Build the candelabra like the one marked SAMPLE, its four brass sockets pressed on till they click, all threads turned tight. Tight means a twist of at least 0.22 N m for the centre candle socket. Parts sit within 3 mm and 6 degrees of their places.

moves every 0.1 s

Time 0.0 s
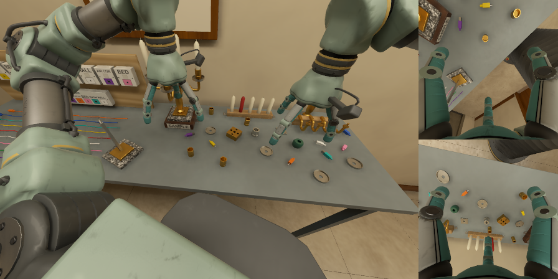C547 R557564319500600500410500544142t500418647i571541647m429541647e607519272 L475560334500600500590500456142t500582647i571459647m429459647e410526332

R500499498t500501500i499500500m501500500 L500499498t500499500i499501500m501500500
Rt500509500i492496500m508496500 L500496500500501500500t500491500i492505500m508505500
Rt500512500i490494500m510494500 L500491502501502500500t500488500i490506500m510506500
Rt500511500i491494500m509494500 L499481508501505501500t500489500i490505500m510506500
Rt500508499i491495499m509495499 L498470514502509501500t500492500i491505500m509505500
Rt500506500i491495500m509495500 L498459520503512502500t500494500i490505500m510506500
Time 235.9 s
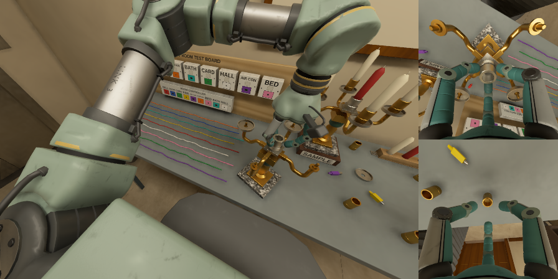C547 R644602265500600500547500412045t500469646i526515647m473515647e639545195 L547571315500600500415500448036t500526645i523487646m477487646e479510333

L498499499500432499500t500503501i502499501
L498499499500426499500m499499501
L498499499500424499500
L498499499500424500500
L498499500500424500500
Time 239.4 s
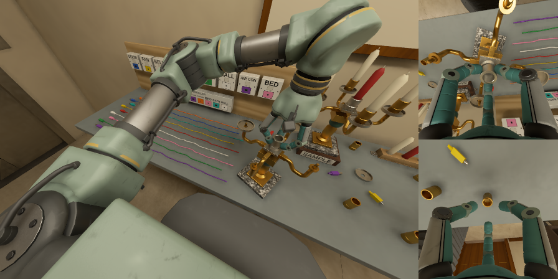C547 R644602265500600500547500412045t500469646i526515647m473515647e639545195 L547571315500600500400500505027t500522646i518490646m481489646e485533340

L498499500t500468479i463521467m539522465
Lt500463473i458524458m543525456
L498498500500512499500t500465474m542525457
L498498499501534499500i459523460m541525458
L498498499501555500500t500466475
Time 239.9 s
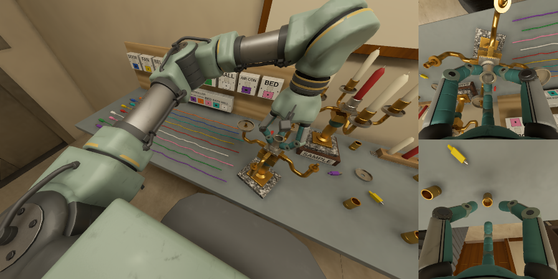C547 R644602265500600500547500412045t500469646i526515647m473515647e639545195 L547571315500600500401500516023t500519644i517490644m483489645e484532340

L499498499500569500500t500466476
L499497499500574500500
L499498500500575500500
L499498499500576500500
L499497499500576500500e498487496
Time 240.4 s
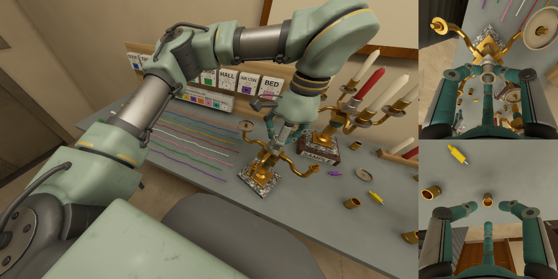C547 R644602265500600500547500412045t500469646i526515647m473515647e639545194 L547571315500600500458500591023t500519644i516490644m483490645e482525338

L498497499500576500500
L498497499500576500500
L498497499500576500500
L498497499500576500500
L498497499500576500500
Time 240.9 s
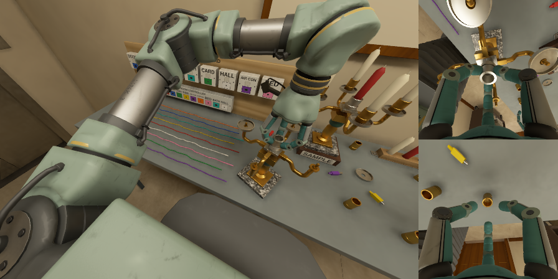C547 R644601265500600500547500412045t500469646i526515647m473515647e639544194 L547571315500600500556501583023t500519644i516490644m483490645e480520337

L498497499500576500500
L498497499500576500500
L498497499500576499500
L498497499500576499500e500494498
L498497499500576499500
